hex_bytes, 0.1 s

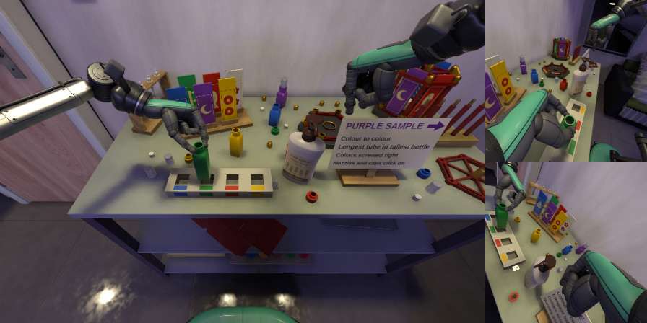R 221 226 340, 1 100 -1, -49 2 87, 0, tips 21 44 80, 17 48 125, 6 43 74, -10 40 66, -22 39 60. L -104 319 332, 45 71 -54, -77 0 -64, 8, tips 16 -30 124, 16 -62 126, 7 -45 63, -10 -43 56, -22 -42 51. Base. Head 0 40. Camera 1277, 0 75 66, 100 0 0

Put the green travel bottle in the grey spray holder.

800800800800800800FFF8008008008008008008008008008008008008008008007F67FB8158298007D7FFF800800800800800800800800800800800800800800800800800800800800
